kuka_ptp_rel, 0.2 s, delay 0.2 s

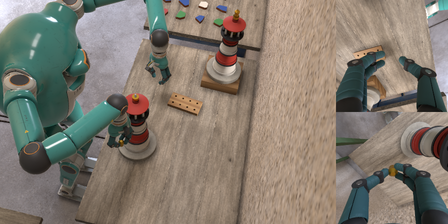R joints 96 80 -73 121 102 -87 1, 394 -239 242, 0 0 -100, 48 88 0, 10, tips 0 -15 144, 12 13 146, -12 13 146. L joints 92 61 -76 110 -87 83 -138, 438 158 174, 0 -2 -100, -89 45 -1, 30, tips 0 24 146, 12 -23 146, -12 -23 146. Torso joints 468. Base. Camera 683 -942 1504, -10 57 -82, 97 23 4

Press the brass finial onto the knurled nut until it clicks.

R: PTP_REL {A1 6.19, A2 -2.81, A3 -1.08, A4 -4.29, A5 3.74, A6 -2.86, A7 8.36}
R: GRIP(0.2)
L: PTP_REL {A1 -1.68, A2 1.62, A3 -0.52, A4 0.59, A5 -1.17, A6 -1.40, A7 -1.22}
L: GRIP(29.8)
